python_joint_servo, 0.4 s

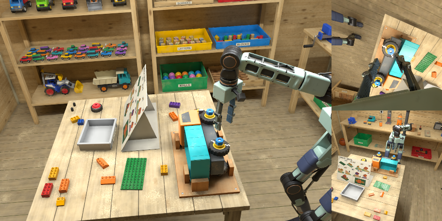R joints -42 66 -93 63 67 102 31, 620 73 282, 1 -5 -100, 83 56 -2, 56. Torso joints 374. Base. Camera 901 1006 1015, -5 -82 -57, -99 9 -5
arm.servo_j([-0.736, 1.144, -1.630, 1.097, 1.170, 1.778, 0.547])
arm.gripper.move(0.056)
torso.move(0.374)
base.move(0.000, 0.000, 0.000)

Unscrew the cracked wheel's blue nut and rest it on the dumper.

arm.servo_j([-0.699, 1.130, -1.566, 1.057, 1.181, 1.779, 0.672])
